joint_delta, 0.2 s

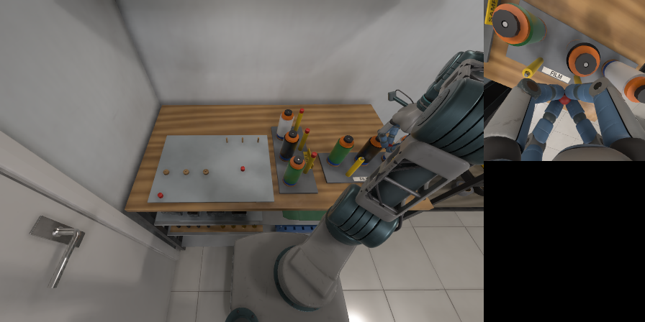R joints 44 -5 5 102 -1 73 68, 447 -327 184, 0 1 -100, -27 -96 -1, 11, tips 0 -14 156, 15 0 156, 0 17 157, -16 0 157. Torso joints 545. Base. Head 2 55. Camera 12 165 687, 57 2 -82, 3 -100 0

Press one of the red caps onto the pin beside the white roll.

R547492574415513509452489t500517490i476501485m501471481r529501481 B500500500
